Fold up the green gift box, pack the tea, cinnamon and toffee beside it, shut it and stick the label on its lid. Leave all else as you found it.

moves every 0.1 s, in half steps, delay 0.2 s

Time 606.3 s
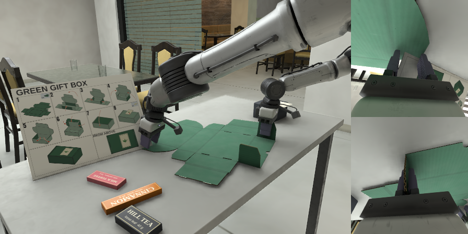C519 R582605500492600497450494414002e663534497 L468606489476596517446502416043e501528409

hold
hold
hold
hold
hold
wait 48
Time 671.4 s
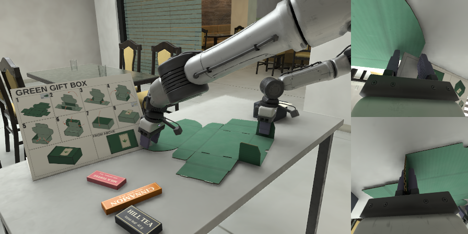C519 R582605503492600498452494413002e663533498 L467606488476595518445502416043e500528409

R544512528506506482500
R544512528
hold
R546512522
hold
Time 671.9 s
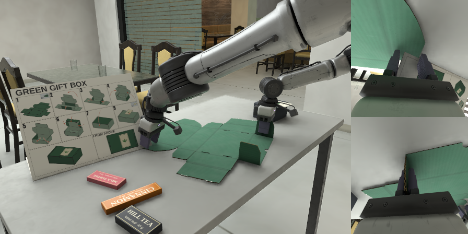C519 R581605505492600497453494412002e663533498 L467606489476595518446502416043e501528409

L452508467
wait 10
R547514517504510481500
hold
hold
R547512517
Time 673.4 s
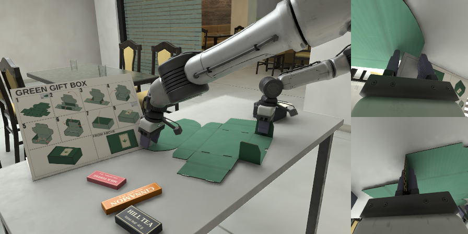C519 R581605505492600498453494412002e662533498 L467606489476595518446502416044e500528409

hold
hold
hold
hold
hold
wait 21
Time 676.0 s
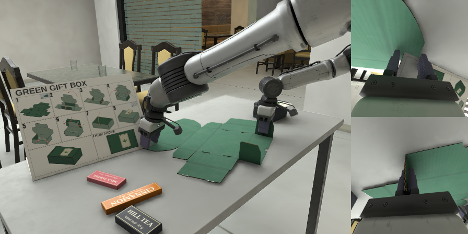C519 R581605505492600498453494412002e662533498 L468606488476595518446502416044e500528408

hold
hold
hold
hold
hold
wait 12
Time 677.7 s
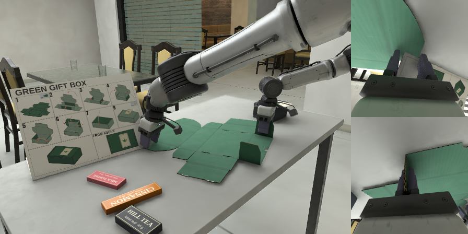C519 R581605505492600497453494412002e662533498 L467605488476595518446502416044e500528408

L451512472
hold
hold
hold
hold
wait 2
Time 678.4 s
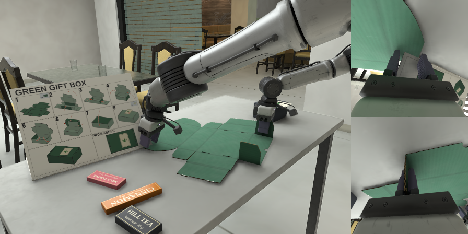C519 R581605505492600497453494412002e662533498 L467605488476595518446502416044e500528408

hold
hold
hold
hold
hold
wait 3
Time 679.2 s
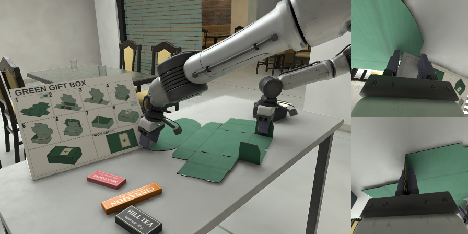C519 R581605505492600498453494412002e662533498 L467605488475595517445501417044e500528408

hold
hold
hold
hold
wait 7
R504500498500500500500 L504502498500500500500
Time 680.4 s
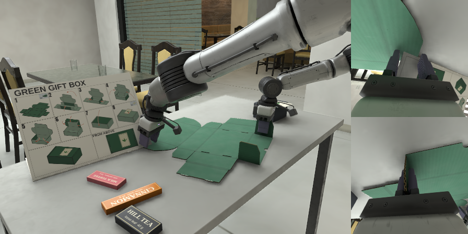C519 R581605505492600497453494412002e662533498 L467605488474595518445500417044e500528408

R501500498
hold
hold
L497502500
hold
